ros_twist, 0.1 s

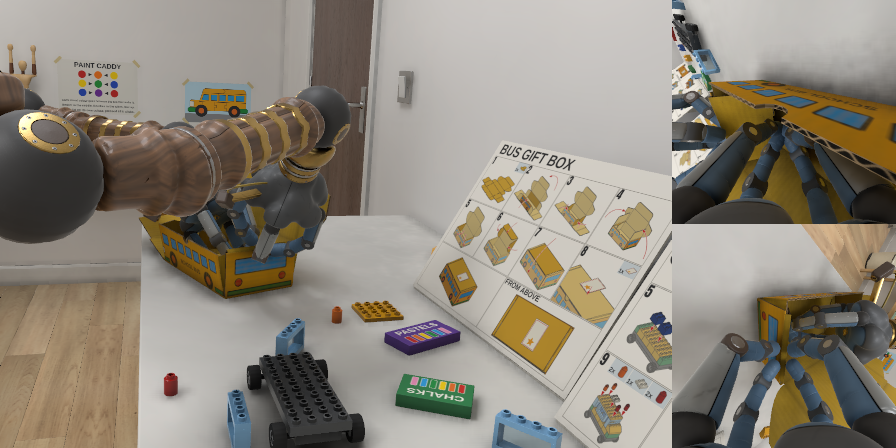R 654 -204 87, 4 62 -78, 59 61 52, 20, tips 0 -22 176, 20 0 175, 0 18 175, -21 -1 176. L 646 -132 23, 15 -71 -69, -69 43 -58, 0, tips 0 7 178, 10 -2 180, -1 -9 179, -11 -1 179. Base. Camera 191 -1131 371, 53 82 -23, 84 -53 6

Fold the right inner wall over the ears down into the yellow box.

right_twist: {linear: {x: 0.000, y: 0.000, z: 0.000}, angular: {x: 0.00, y: 0.00, z: 0.00}}
right_gripper: {position: 0.022}
right_thumb: {thumb_x: 0.000, thumb_y: 0.000, thumb_z: 0.000}
right_index: {index_x: 0.000, index_y: 0.000, index_z: 0.000}
right_middle: {middle_x: 0.000, middle_y: 0.000, middle_z: 0.000}
right_ring: {ring_x: 0.000, ring_y: 0.000, ring_z: 0.000}
left_twist: {linear: {x: 0.000, y: 0.000, z: 0.000}, angular: {x: 0.00, y: 0.00, z: 0.00}}
left_gripper: {position: 0.000}
left_thumb: {thumb_x: 0.000, thumb_y: 0.000, thumb_z: 0.000}
left_index: {index_x: 0.000, index_y: 0.000, index_z: 0.000}
left_middle: {middle_x: 0.000, middle_y: 0.000, middle_z: 0.000}
left_ring: {ring_x: 0.000, ring_y: 0.000, ring_z: 0.000}
cmd_vel: {linear: {x: 0.000, y: 0.000}, angular: {z: 0.00}}
